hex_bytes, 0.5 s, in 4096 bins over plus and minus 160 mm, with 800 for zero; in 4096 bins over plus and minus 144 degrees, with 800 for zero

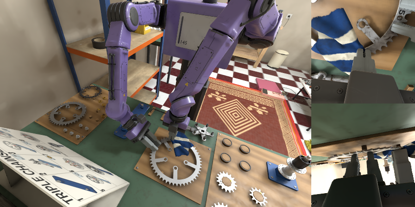R 40 515 332, 74 57 -35, 42 0 91, 18. L 115 518 386, 0 100 0, -91 0 42, 3. Base. Camera 546, 5 65 75, 100 -8 0

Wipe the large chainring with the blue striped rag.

800800800800800800CF39A48C3800800800800F20800800800
